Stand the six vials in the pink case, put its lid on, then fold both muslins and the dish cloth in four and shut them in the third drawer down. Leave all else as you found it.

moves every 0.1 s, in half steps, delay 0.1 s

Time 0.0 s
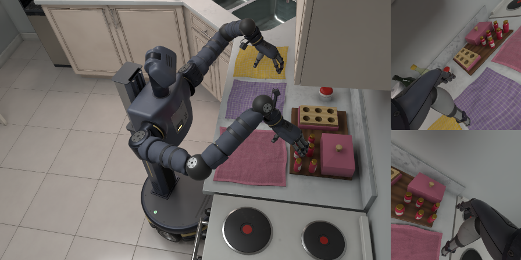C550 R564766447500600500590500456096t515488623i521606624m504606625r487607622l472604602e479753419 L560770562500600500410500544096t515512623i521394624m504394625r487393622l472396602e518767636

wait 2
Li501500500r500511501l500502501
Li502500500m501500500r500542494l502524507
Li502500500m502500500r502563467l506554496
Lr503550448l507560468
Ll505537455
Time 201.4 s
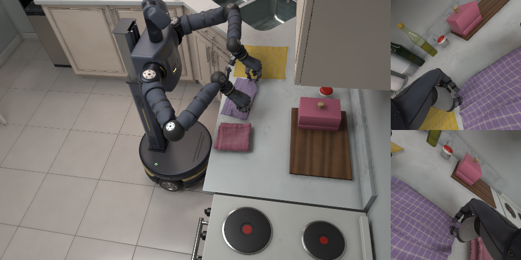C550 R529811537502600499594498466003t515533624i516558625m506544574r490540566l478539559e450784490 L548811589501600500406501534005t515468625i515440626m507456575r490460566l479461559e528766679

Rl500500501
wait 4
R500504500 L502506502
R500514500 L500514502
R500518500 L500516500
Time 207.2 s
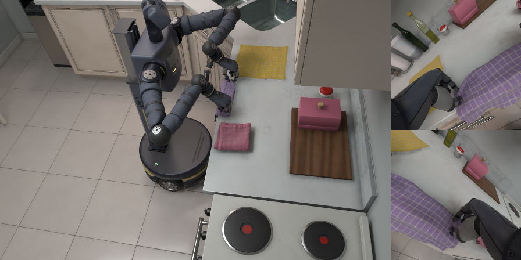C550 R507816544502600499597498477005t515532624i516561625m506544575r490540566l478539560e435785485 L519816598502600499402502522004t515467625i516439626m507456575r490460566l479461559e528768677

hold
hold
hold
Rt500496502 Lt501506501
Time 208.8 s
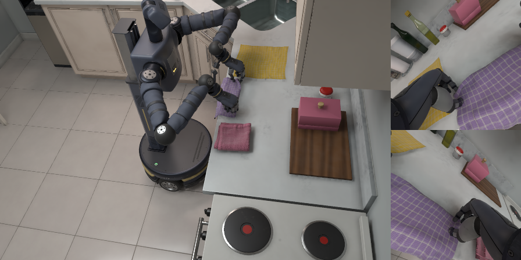C550 R516816542502600499597498477006t515531625i516561625m506544575r490540566l478539560e440786487 L528816596501600500403501522008t515470625i516439626m507456575r490460566l479461559e528769678

R525504494 L525506494t500497499
R523506495 L526504496
R523506495t500501500 L526504496
R523506495 L525506494t500499500
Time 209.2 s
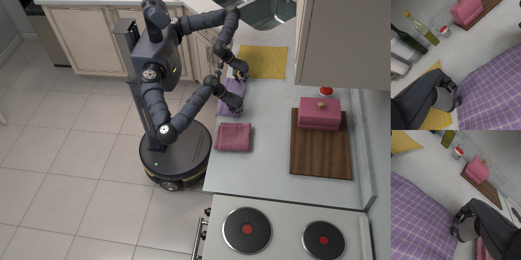C550 R521816541502600499597498478004t515534624i516560625m506544575r490540566l478539560e443786487 L533816594501600500403501522004t515467624i516440625m507456575r490460566l479461559e528769679

R525506494t500500501 L525506494
R525506494 L525506494i499498500
R525506494 L527506494t500500501
R525508494 L527506494
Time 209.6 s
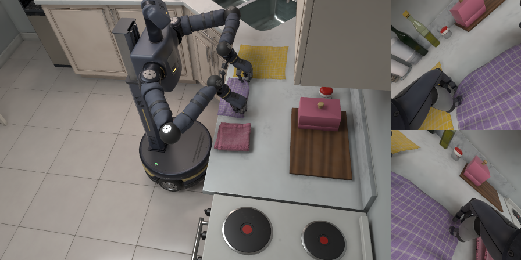C550 R525816540502600499597498478004t515533624i516560625m506544575r490540566l478539560e446787489 L538816593502600500403502522003t515466624i516440625m507456575r490460566l479461559e528770679

R525508494t500499500 L525508494
R527508494 L525508494
R527508494 L525508494t501500500
R523508495t500501500 L525508494
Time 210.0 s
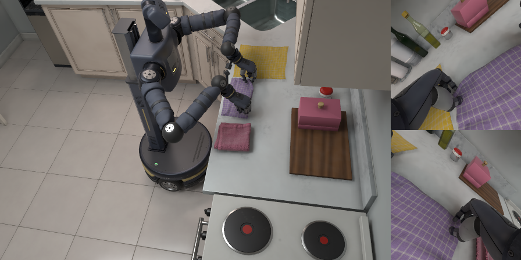C550 R530816539502600499597498478005t515532625i516560625m506544575r490540566l478539560e449787490 L543816592501600500403501522005t515467625i515439625m507456575r490460566l479461559e528770679

R519508495 L521508495
R516508496 L518508497
R512508496 L512506498
R508508497 L508506499
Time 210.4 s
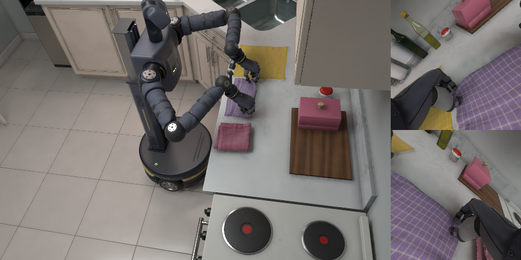C550 R534816538502600499597498478005t515532625i516560625m506544575r490540566l478539560e451787491 L547816591501600500403501522005t515467625i515439625m507456575r490460566l479461559e528771678

hold
hold
R502488500t501500499i500502500 L504492499
R502468502t501490499i499510500 L508474499t500500499
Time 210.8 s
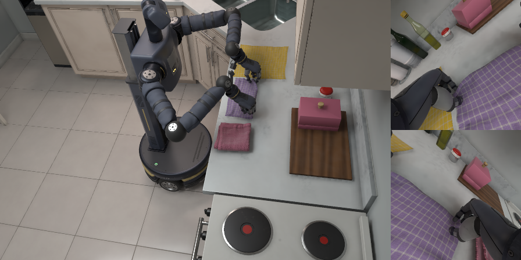C550 R535816538502600499597498478005t515532625i516560625m506544575r490540566l478539560e452787491 L547816591502600500402502522005t515467625i515439625m507456575r490460566l479461559e528771678

R503446506500492500500t500485500i499514500 L508454503
R499436510500484500500t500488500 L505442509
R499448518500476500500 L507444519
R500470526500472500500t500498500 L510454529500502500500t500500501
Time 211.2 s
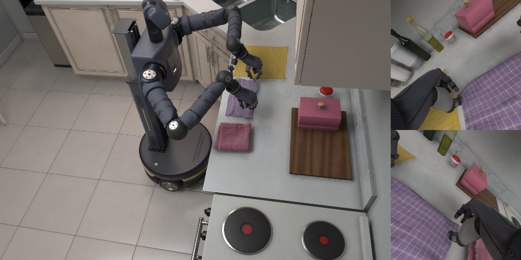C550 R536806538502600499599498483023t515520624i515573625m506544575r490540566l478539560e453784491 L549807592502600500403502522005t515467624i515439625m507456575r490460566l479461559e528767679

R501488532502470500500 L516470542500506498500
R499496535502468500500 L518484554500508498500e491494562
R497498537500466500500 L519490562500510498500
R499498536500466500500 L519490562498510498500
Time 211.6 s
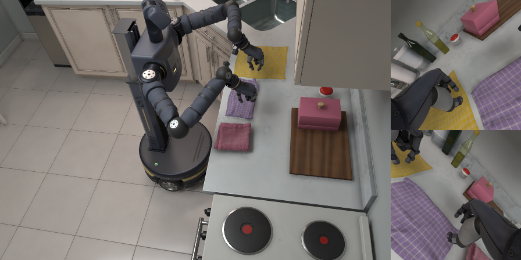C550 R535802545502600500600498506026t515518624i515575625m506544575r490540566l478539560e455783492 L552800601502600500403503526005t515467625i515439625m507456575r490460566l479461559e527764688

R499498536500468500500 L517492560498510498500
R499500535500468500500 L519494560500510498500
R499498535500468500500 L519492562499510496500
R497498537502468500500 L519490562499510496500
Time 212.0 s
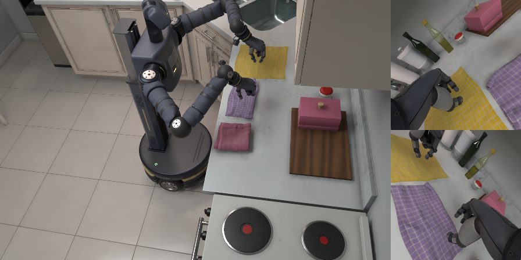C550 R535801553502600500595498530026t515518624i515575625m506544575r490540566l478539560e458784493 L556798614504600498406504533005t515467625i515439625m507456575r490460566l479461559e523766702

R497498537500468500500 L519492562500508498500e473506563
R499498536500468500500 L517492560500508498500e472500555
R499498535500468500500e518494510 L519490560500510498500
R498500529500474500500e504466499 L519492558500510498500
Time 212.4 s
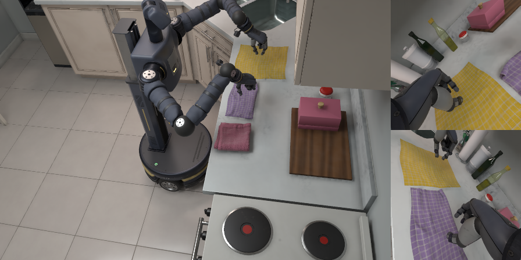C550 R535801561502600500585498552026t515518624i515575625m506544575r490540566l478539560e462784496 L560796627506600497408507539005t515467625i515439625m507456575r490460566l479461559e517768716

R498500514500486500500e495462495 L511494537
hold
L498500498500500500500
L499502496
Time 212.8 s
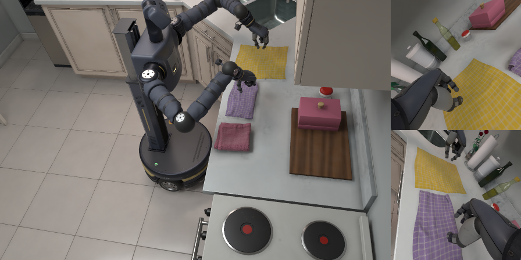C550 R535800565502600500578498562026t515518624i515575625m506544575r490540566l478539560e462779496 L563795635507600497410508543005t515467625i515439625m507456575r490460566l479461559e513769722

hold
hold
R498498502
hold
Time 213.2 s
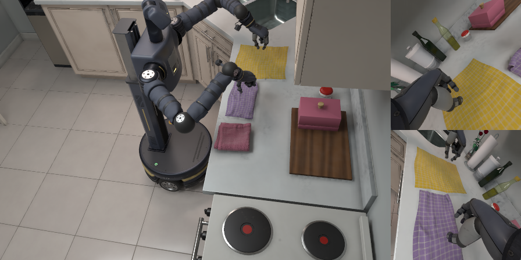C550 R535801564502600500578498562026t515518624i515575625m506544575r490540566l478539560e462779496 L563795635507600497410508543005t515467625i515439625m507456575r490460566l479461559e513769722

hold
hold
R494496487502504500500 L494500487500506500500t500504500i500497500
R487492469502510500500 L487500469500514500500t500512500i500488500
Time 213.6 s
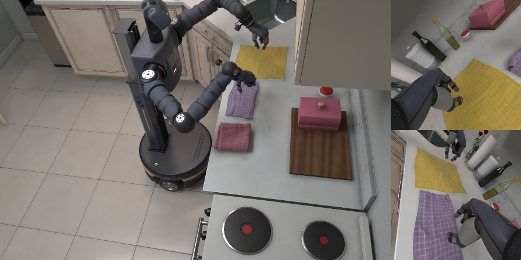C550 R534801564502600501578498562026t515518624i515575625m506544575r490540566l478539560e462779496 L563795635507600497410508544005t515467625i515438625m507456575r490460566l479461559e513769722

R480488448500516500500 L479500451500522502500t500513500i500487500
R476484435500520498500 L473500437502526502500
R476482431502522498500 L470500432502528500500
R474482431502524498500 L470498432500530500500
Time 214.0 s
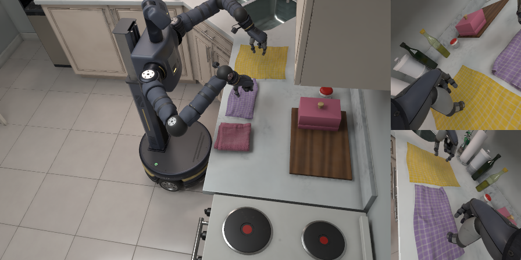C550 R530798553503600501586497552026t515518624i515575625m506544575r490540566l478539560e454778491 L558795623506600497419507558024t515480625i515426625m507456575r490460566l479461559e517769717

R474482431500524498500 L470498432500530502500
R476482431500522498500 L470500432500530502500e520494457
R476484431500522500500 L470502432500530502500
R474484431500522500500 L470500434500530500500
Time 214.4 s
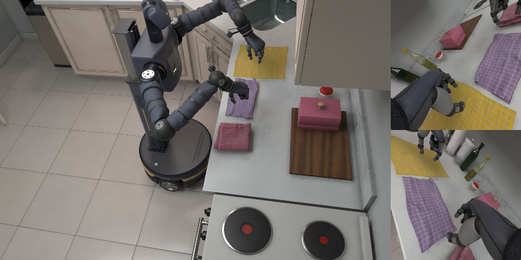C550 R525794538505600501593495536026t515518624i515575625m506544575r490540566l478539560e441777487 L551795608504600496434505575025t515481625i515425625m507456575r490460566l479461559e522768707

R474482431500522498500 L470500434500530500500
R476482431500522498500 L470500432500530502500
R476482431500522498500 L470500432500530502500
R476482431500522498500 L472500433500528500500
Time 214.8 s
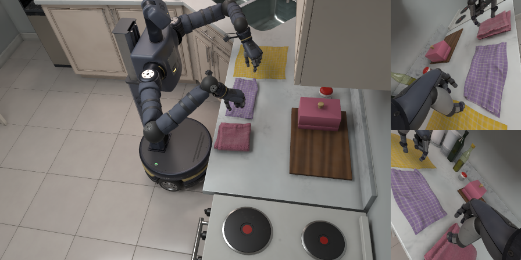C550 R520790523506600501598494520026t515518624i515575625m506544575r490540566l478539560e430777484 L545795594502600496453504588025t515481625i515425625m507456575r490460566l479461559e526769696

R474482431500522498500 L472500433500528500500e509496440
R474484431500522498500 L472502433502530502500e507500440
R476484431502524498500 L474506433502530500500e506504432
R476482433502522500500 L474512431500530500500e504510433
